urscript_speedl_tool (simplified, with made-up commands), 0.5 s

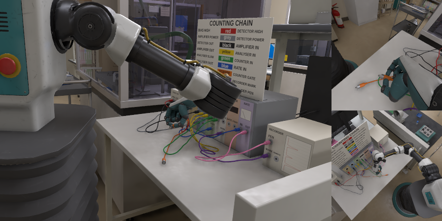R 40 356 1017, -20 93 -30, -70 8 71, 2, tips 18 34 107, 19 57 108, 7 45 63, -10 43 56, -22 41 51. Base. Camera 1266, 1 27 96, 100 -3 0

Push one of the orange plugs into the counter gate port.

speedl(in_tool([-0.051, 0.012, -0.045, -0.02, 0.30, 1.04]), a=5)
rq_move(255)
set_thumb([0.000, 0.000, 0.000])
set_index([0.000, 0.000, 0.000])
set_middle([0.000, 0.000, 0.000])
set_ring([0.000, 0.000, 0.000])
set_little([0.000, 0.000, 0.000])
set_base([0.000, 0.000, 0.000])
